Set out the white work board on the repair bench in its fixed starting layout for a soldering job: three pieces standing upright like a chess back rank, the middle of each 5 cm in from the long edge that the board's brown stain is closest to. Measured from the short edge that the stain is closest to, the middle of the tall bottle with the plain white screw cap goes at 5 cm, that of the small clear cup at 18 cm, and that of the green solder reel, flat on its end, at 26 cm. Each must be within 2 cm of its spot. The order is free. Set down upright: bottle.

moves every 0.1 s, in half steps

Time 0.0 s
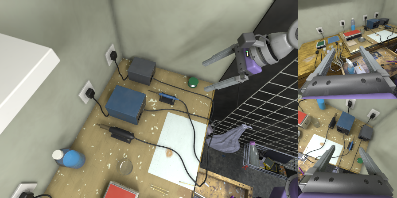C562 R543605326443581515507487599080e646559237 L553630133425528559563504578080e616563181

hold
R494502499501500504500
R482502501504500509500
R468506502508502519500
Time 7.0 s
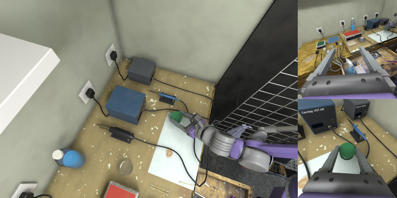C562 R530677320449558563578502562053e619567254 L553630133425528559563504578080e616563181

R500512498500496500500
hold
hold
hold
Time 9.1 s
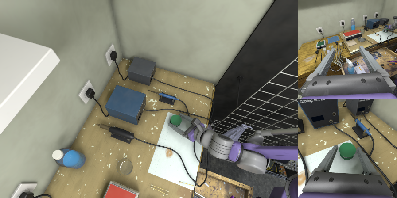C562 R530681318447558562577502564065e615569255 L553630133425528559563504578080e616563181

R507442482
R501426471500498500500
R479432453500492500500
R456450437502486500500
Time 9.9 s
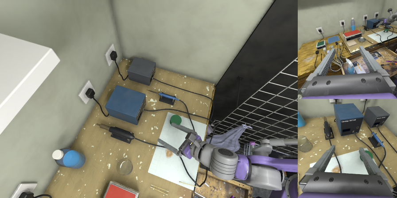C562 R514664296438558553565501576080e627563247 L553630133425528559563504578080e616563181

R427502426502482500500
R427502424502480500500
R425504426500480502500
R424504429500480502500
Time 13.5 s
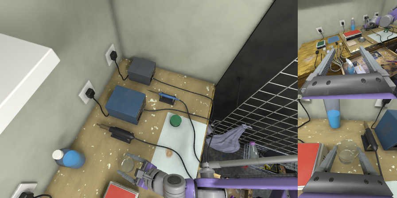C562 R473673270427556539547500588061e598579245 L553630133425528559563504578080e616563181

R568456547500532500500
R586472559500534500500
R595486564500532500500
R595494564500530500500
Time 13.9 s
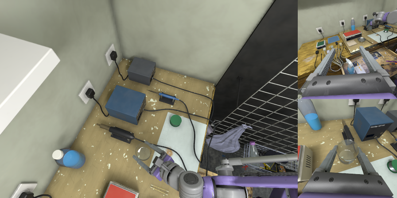C562 R492667282438556555567500574061e608571245 L553630133425528560563504578080e616563181

R595500564502530500500
R595502564502532500500
R592508560500532500500
R587516555500530498500
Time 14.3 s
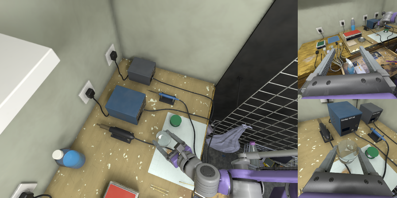C562 R511668294451556567580500559061e615568246 L553630133425528560563504578080e616563181

R569526544500526498500
R549532532500522500500
R526530518500516500500
R511524506500510498500
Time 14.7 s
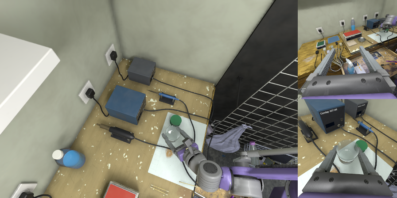C562 R522674302463556574589500545061e613569248 L553630133425528559563504578080e616563181

R504514501
R500504500500502500500
hold
hold
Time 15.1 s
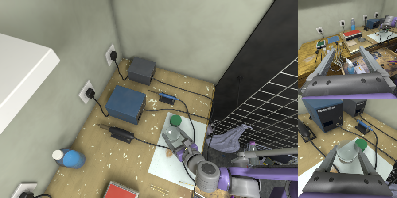C562 R523676302464556575590500543061e611570248 L553630133425528559563504578080e616563181

R500510500
R500520500
R500520500
R500514500
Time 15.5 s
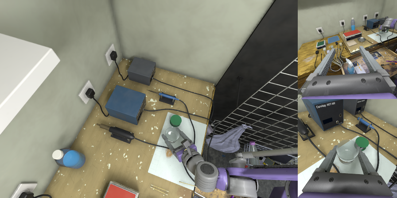C562 R522679302464556575590500543061e609572248 L553630133425528559563504578080e616563181

R500508500
hold
hold
hold
R500500500500500500510
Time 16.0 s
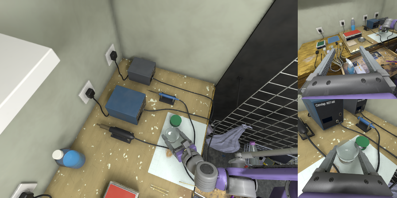C562 R522680302464556575590500543061e608572248 L553630133425528559563504578080e616563181

hold
hold
R500500498
hold
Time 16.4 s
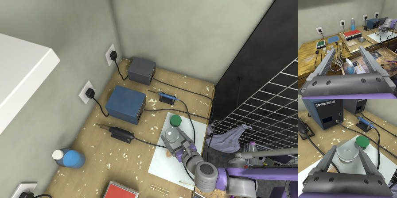C562 R522680302464556575590500543071e608572248 L553630133425528559563504578080e616563181

hold
hold
R504484497
R505464493500500500509
R505438485
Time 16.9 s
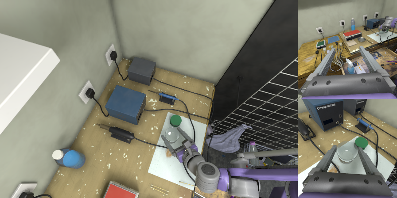C562 R523676301464556575590500543071e611570247 L553630133425528559563504578080e616563181

R500420480500498500500
R475426472502492500500
R441444464502484502500
R413468459502478502500
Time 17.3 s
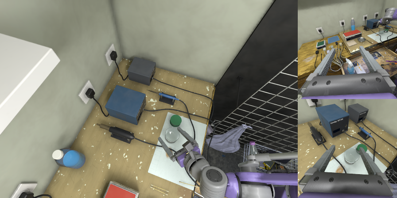C562 R517661295460556573587500549080e621565245 L553630133425528559563504578080e616563181

R403488461502476502500
R399498462505474503500
R399500462503474504500
R399502462503476504500
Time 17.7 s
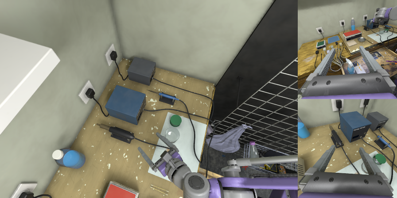C562 R495659286446554565577500564080e612569245 L553630133425528559563504578080e616563181

R401502461503476504500
R401502461502474502500
R401502461502474502500
R399502462501474504500
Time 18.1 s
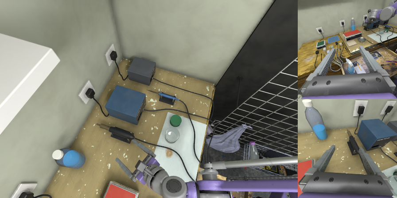C562 R473660278434552555564499577080e602576244 L553630133425528559563504578080e616563181

R400502464501474504500
R400504468501474504500
R401504471501474504500
R404506477501476504500
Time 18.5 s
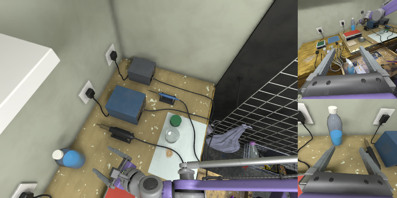C562 R451660270424549541548500588080e591585244 L553630133425528559563504578080e616563181

R410506486501478504500
R426506495501480504500
R443506500500484502500
R460504503500490502500
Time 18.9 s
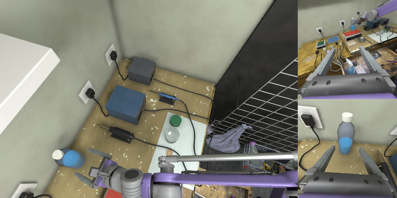C562 R434662268417548530534500594080e582596246 L553630133425528559563504578080e616563181

R476502504500494502500
R489502504
R498500502500498500500
R500500500
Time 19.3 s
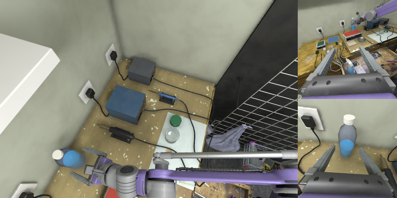C562 R431662269416547528532500595080e581598246 L553630133425528559563504578080e616563181

hold
hold
hold
R487504505
R469510510
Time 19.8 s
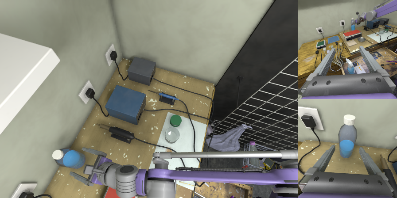C562 R430662269416547528531500595080e580600247 L553630133425528559563504578080e616563181

R454516515
R448516514
R452514513
R461510511500500500495
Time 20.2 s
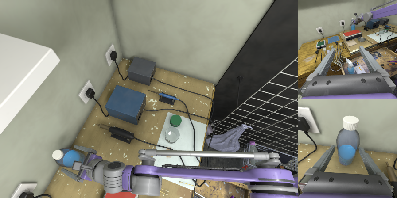C562 R419666272416548528531500595080e573614247 L553630133425528559563504578080e616563181

R473508509
R485506507
R492502503
hold
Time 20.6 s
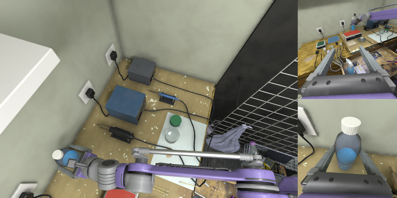C562 R415667274417548528531500595075e570623248 L553630133425528559563504578080e616563181

hold
R500500500500500502495
hold
R500500500500500500495
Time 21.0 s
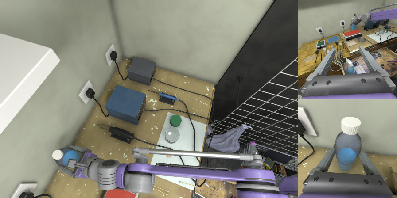C562 R415667274416547528531500595070e570622248 L553630133425528559563504578080e616563181

hold
R500500500500500500495
hold
R500500500500500500495
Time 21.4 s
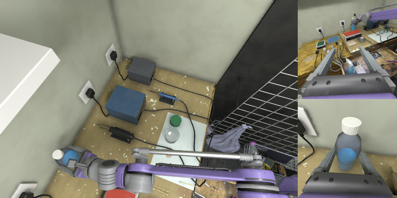C562 R415667274416547528531500595065e570622248 L553630133425528559563504578080e616563181

hold
R500500500500500500505
hold
hold
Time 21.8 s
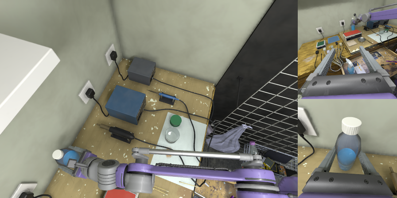C562 R415667274416547528531500595063e570622248 L553630133425528559563504578080e616563181

R502486500500500500505
R508470501
R528456499
R554452496
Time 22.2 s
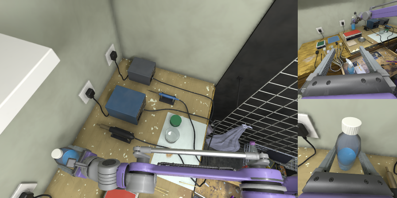C562 R416663274416547528531500595063e572615248 L553630133425528559563504578080e616563181

R580462495500502500500
R597478496
R603490495
R605496497
